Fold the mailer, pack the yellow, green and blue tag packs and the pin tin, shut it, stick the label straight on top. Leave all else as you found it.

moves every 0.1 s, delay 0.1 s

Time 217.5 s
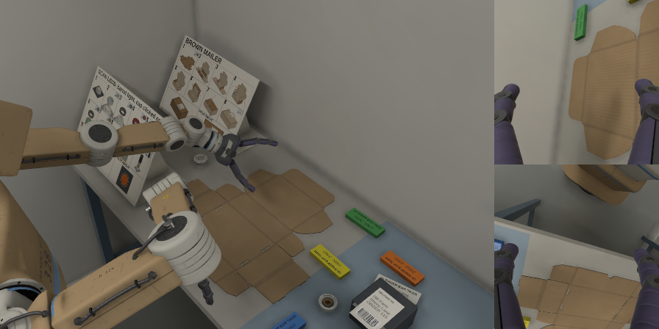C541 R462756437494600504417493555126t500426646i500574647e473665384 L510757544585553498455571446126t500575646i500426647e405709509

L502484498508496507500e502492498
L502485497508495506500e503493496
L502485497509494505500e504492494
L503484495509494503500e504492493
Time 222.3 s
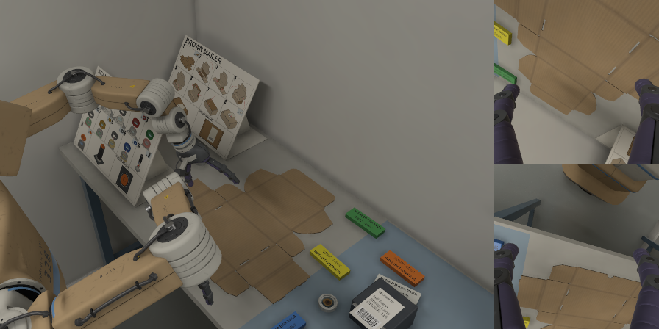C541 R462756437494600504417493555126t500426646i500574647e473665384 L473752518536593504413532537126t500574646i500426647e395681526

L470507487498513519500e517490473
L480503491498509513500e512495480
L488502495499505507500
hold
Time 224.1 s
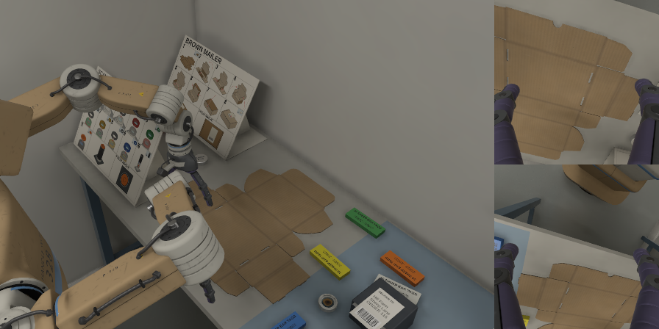C541 R463756438494600504416493553126t500426646i500574647e475665385 L458756514506600496416507554126t500574646i500426647e401674517

B528492524
B532491528
B535491531
B537490533
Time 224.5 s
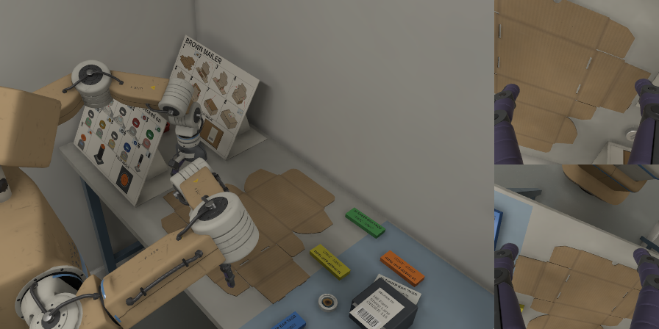C541 R475756449494600504412493547126t500426646i500574647e488665396 L464757524506600497412507547126t500574646i500426647e406675522

B539490535
B538490534
B535491531
B530492526
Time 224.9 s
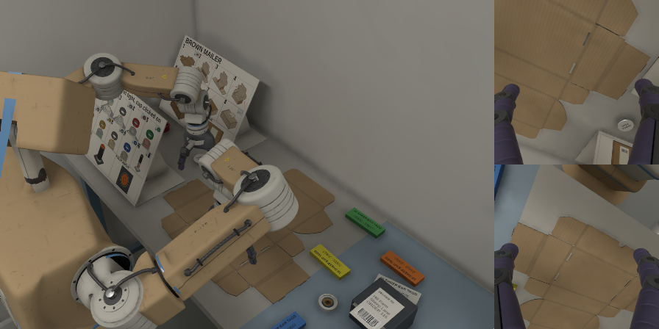C541 R487756464493600503408493538126t500426646i500574647e506665413 L469757538506600497408507538126t500574646i500426647e411674530

L496498498 B525493522
B518495517
B512496511
hold
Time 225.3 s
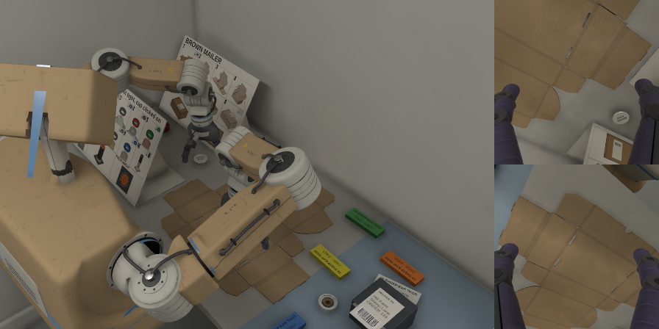C541 R493756474493600503406493532126t500426646i500574647e517665425 L471756546506600498406507532126t500574646i500426647e413674536

hold
hold
hold
hold
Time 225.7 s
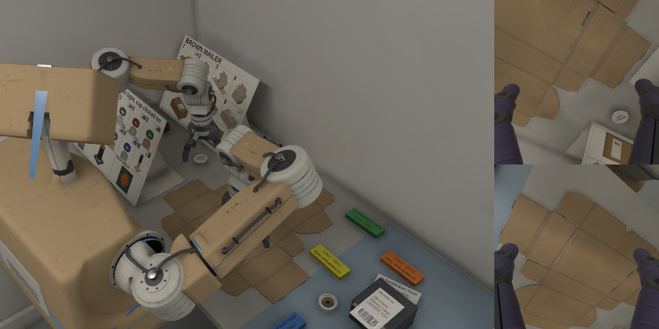C541 R493756474494600503405493532126t500426646i500574647e518665426 L471756546506600498406507532126t500574646i500426647e414674536

hold
hold
hold
R499501499e502508501 L498501499
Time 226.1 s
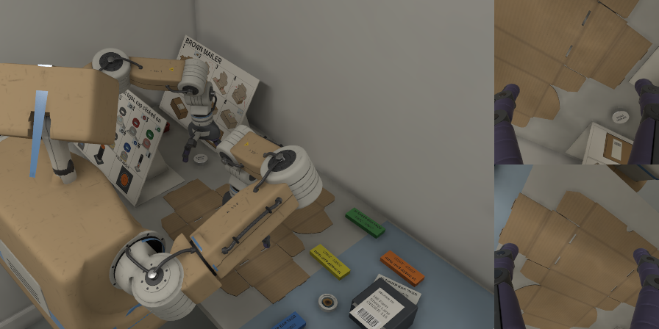C541 R493756474493600502405493532126t500426646i500574647e518665426 L471757546506600498406507532126t500574646i500426647e414675536

R499507499e505521502 L499507499e504517499
R500515499e506532502 L499515499e505528500
R500523499e506539503 L498523499e504533501
R499523499e505538503 L498523499e504531500
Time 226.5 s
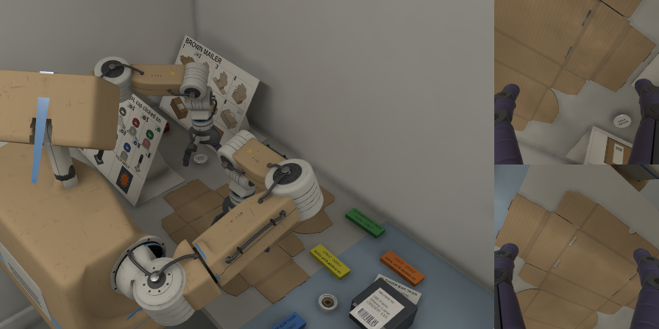C541 R494762474493600503405493532126t500426646i500574647e520673426 L471762546506600498406507532126t500574646i500426647e415681537

R499519499e503532502 L498520498e504527499
R499519499e502530502 L498519498e503525499
R499521499e502533503 L498520498e503525499
R499520499e502532503 L498519498e503524499
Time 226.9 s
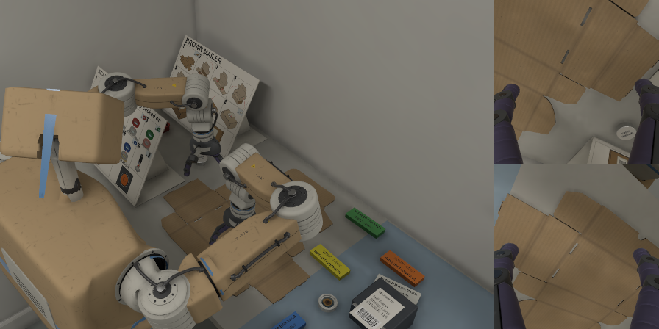C541 R493771474493600503405493532126t500426646i500574647e522688427 L471772546506600498406507532126t500574646i500426647e415693538

R499516499e502527502 L498516499e502519500
R499515499e501523502 L498515499e502516499
R499511499e500518501 L498511499e503515499
R499505499
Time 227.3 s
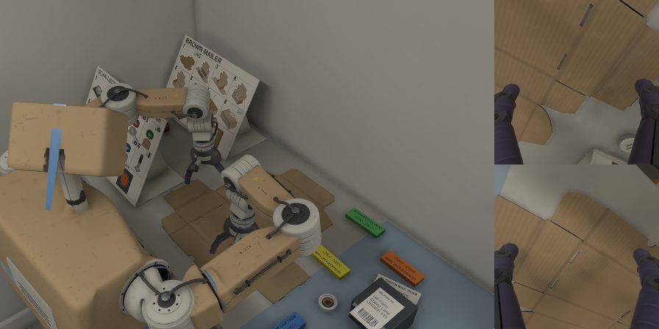C541 R494779474493600503405493532126t500426646i500574647e523700427 L471779546506600498406507532126t500574646i500426647e415701539

hold
R499498499 L499498498
hold
hold
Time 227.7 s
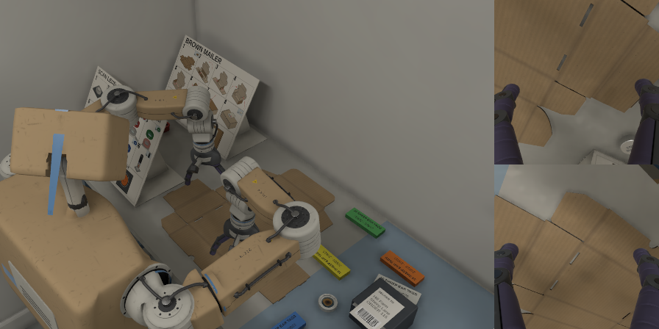C541 R493780474493600503405493532126t500426646i500574647e523702427 L471780546506600498406507532126t500574646i500426647e415703539

R499505500 L504504500501500500500
R500512500e499503502 L511509500502500499500e513502488
R501520501e499500503 L520515501504500499500e522504478
R501524502e497502504 L525519502505499498500e527511471
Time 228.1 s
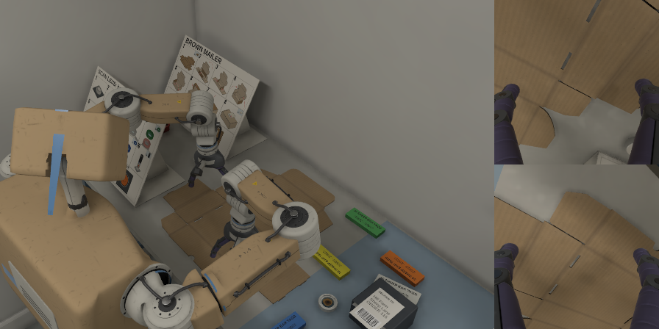C541 R494784475493600502405493532126t500426646i500574647e523703428 L474783547507600499406507532126t500574646i500426647e417704536

R500523501e497503505 L521522501504500498500e522516474
R500519500e497501504 L511523500503500498500
R499513500 L503519500
R499509499 L499513499
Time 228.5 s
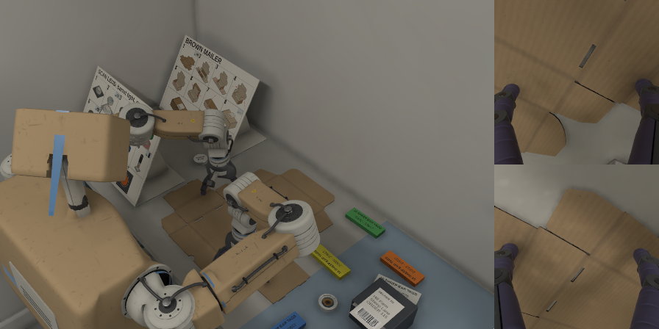C541 R494794475493600502405493532126t500426646i500574647e521703430 L482793548509600504406507532126t500574646i500426647e426709527

R500504497 L495506495500500500500
R502502496 L491503491
R503501495 L490502489
R503501495 L489502488
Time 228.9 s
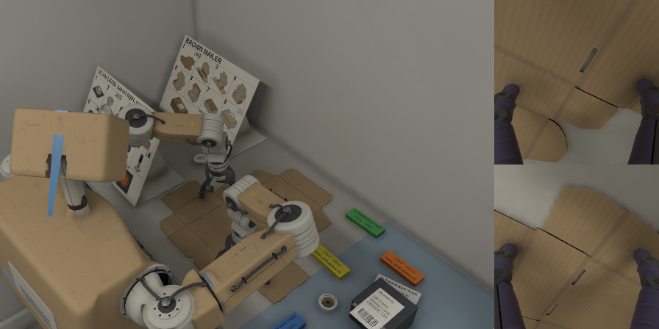C541 R495795475494600503405494531126t500425646i500574647e521704430 L481795546508600505406506532126t500576646i500426647e425710528

R503501494 L488501487t500498501
R503501494 L487501485
R504501493 L486501483499500498500
R504501493 L485501482
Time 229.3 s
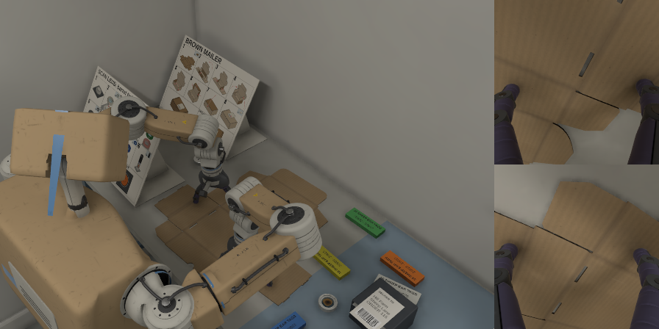C541 R496795473495600503405494531126t500425646i500574647e522704428 L476795540508600505406506532126t500576646i500426647e420709534

R504501493 L485501481t500498501e488497511
R504501493 L484502480e490494510
R504501493 L483502479t500497501
R503501493t500501501 L484502479
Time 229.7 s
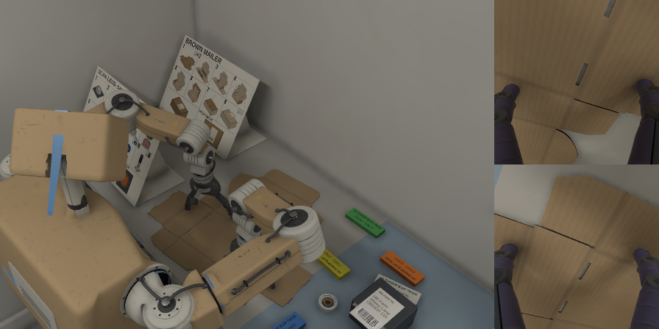C541 R498795471495600503405494531126t500425646i500574647e524704426 L470795533508600506406506533126t500575646i500426647e416706538

R503501493 L484502478t500497501
R503501494 L484502478e494498505
R503501495t500501500 L484502477e496494502
R503501495 L484502476
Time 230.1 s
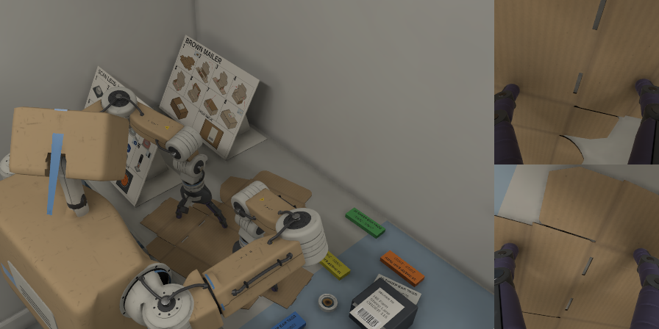C541 R500795469495600502405494531126t500425646i500574647e525703424 L464795524508600506406506533126t500575646i500426647e414705540

R502501495 L484502477
R502501495 L485502478
R501501495 L486502478
R501501496 L487502479
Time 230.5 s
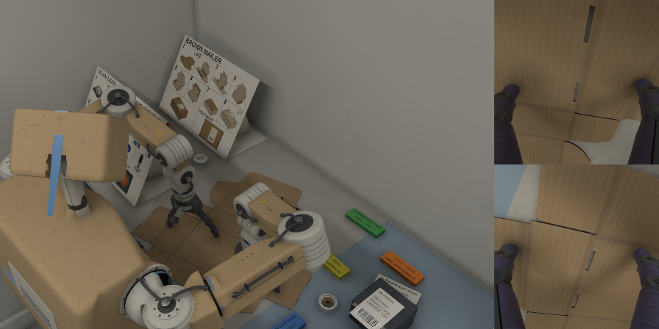C541 R501795468495600502405494531126t500425646i500574647e526704423 L458795515508600505406506533126t500574646i500426647e414704540

R501501496 L488502480
R501501496 L489502481e502497498
R501501496 L490502483e502492497
L490502484e502496497
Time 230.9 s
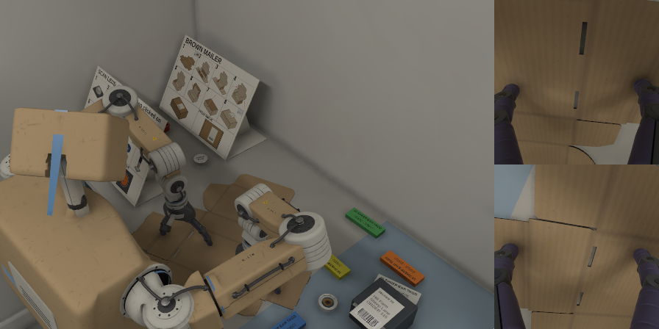C541 R501795467495600502405494531126t500426646i500574647e527704422 L454795507508600505406506533126t500573646i500426647e416703538

R500501497 L491502486
L492502489t500501500
L494502493
hold
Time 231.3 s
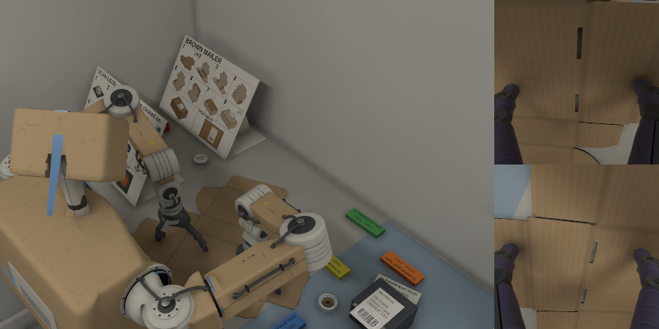C541 R502795467495600502405494531126t500426646i500574647e527704421 L451795502508600505406506533126t500572647i500426647e417701536

Rt500499500 Lt500502499
Lt500503499
L498501498
R500497498 L498495498t500504499
R499492498 L499489500
R497487499 L505486510
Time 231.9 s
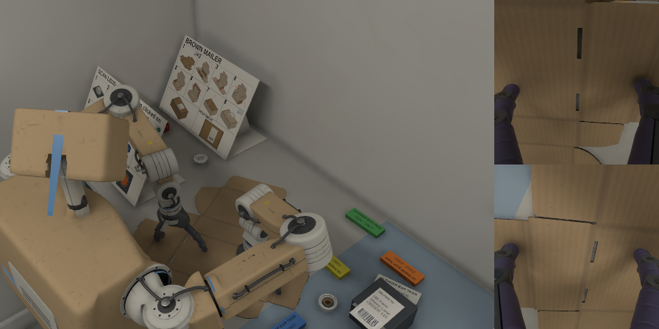C541 R502794467494600502405494532126t500426646i500574647e527703421 L451794502508600505406506533126t500575646i500426647e417701536

R495486500 L511488517t500499500
R496498500 L510499515
R498510500 L506510509
R499513500 L502514504
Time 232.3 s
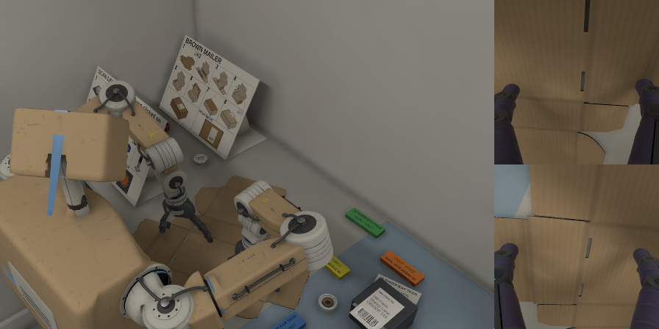C541 R501792467494600503405493532126t500425646i500574647e527702421 L455792507509600504406507532126t500575646i500426647e415699538

R499509500 L499511501
R499505499 L496506496
R500503500t500501500 L493504492
L491504488t500499501
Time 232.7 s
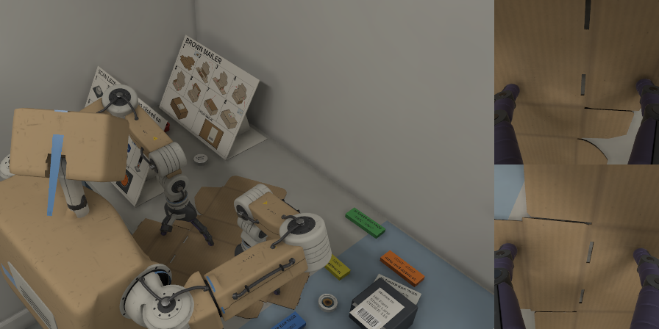C541 R501795467495600502405494532126t500424646i500574647e527704422 L455795507508600505406506533126t500576645i500426647e416702538

R500502501 L490503486t500498501
R500502501t500502501 L490502487t500498501
R499502501 L492502489t500498501
Rt500503501 L495502493t500498501
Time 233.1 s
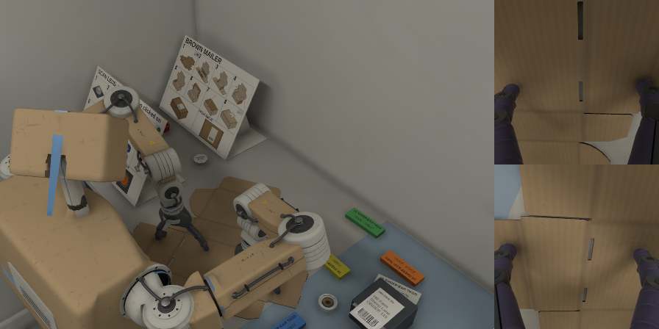C541 R501795468495600502405495532126t500424645i500574647e526704423 L452795503508600505406505533126t500575646i500426647e417702536

hold
Rt500504502
hold
R499501500t500508502i500494500 Li500506500
R499499500t500514501i500488500 L498499498t500499500i500512500e497497502
R499495500i500489500 L498494499i500512500e496495502
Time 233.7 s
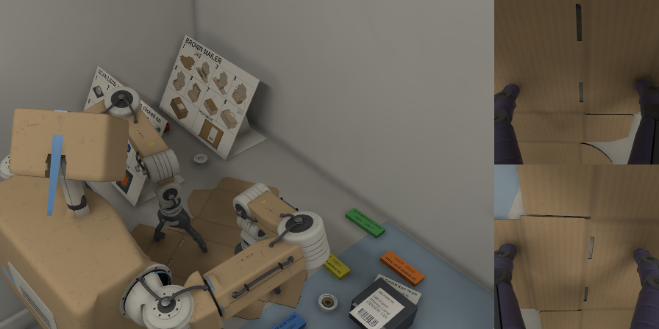C541 R501795468496600502405495532126t500424646i500572647e526704423 L451795502507600505406505533126t500575646i500427647e418702536

R499489499t500513501i500490500 L499487501499500498500i500511499e493492505
R501484499500502502500t500509500i500489500 L500483506499502499500i500511499
R511485497500508501500t500506500i500489500 L503486518498509499500i500511500
R521489496501513501500t500505500i500489500 L507491531497515500500i500513500
